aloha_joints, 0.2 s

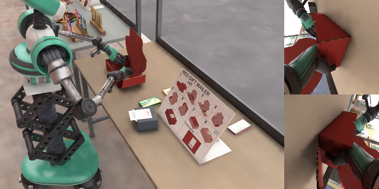R joints 20 43 -40 114 30 -32 -63, 525 -99 34, 85 -6 -52, 2 99 -10, 0, tips 18 40 124, 22 54 126, 3 49 125, -12 47 121, -27 47 108. L joints 41 52 -56 106 66 -29 -77, 547 115 39, 77 -5 -64, 12 99 6, 19, tips 13 -28 124, 21 -62 125, 5 -62 124, -13 -62 121, -27 -64 109. Torso joints 241. Base. Camera -134 -1527 1111, 36 71 -61, 89 -46 0
[0.718, 0.914, -0.970, 1.845, 1.144, -0.503, -1.341, 0.20, 0.013, -0.028, 0.124, 0.021, -0.062, 0.125, 0.005, -0.062, 0.124, -0.013, -0.062, 0.121, -0.027, -0.064, 0.109, 0.351, 0.753, -0.694, 1.983, 0.532, -0.553, -1.096, 0.00, 0.018, 0.040, 0.124, 0.022, 0.054, 0.126, 0.003, 0.049, 0.125, -0.012, 0.047, 0.121, -0.027, 0.047, 0.108, 0.241, 0.000, 0.000, 0.000]

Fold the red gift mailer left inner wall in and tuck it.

[0.718, 0.932, -0.951, 1.894, 1.116, -0.510, -1.306, 0.28, 0.014, -0.026, 0.125, 0.021, -0.066, 0.126, 0.005, -0.066, 0.125, -0.013, -0.067, 0.121, -0.027, -0.069, 0.109, 0.350, 0.761, -0.710, 1.957, 0.542, -0.499, -1.124, 0.00, 0.019, 0.073, 0.106, 0.019, 0.033, 0.116, 0.005, 0.041, 0.120, -0.012, 0.043, 0.119, -0.027, 0.047, 0.108, 0.241, 0.000, 0.000, 0.000]
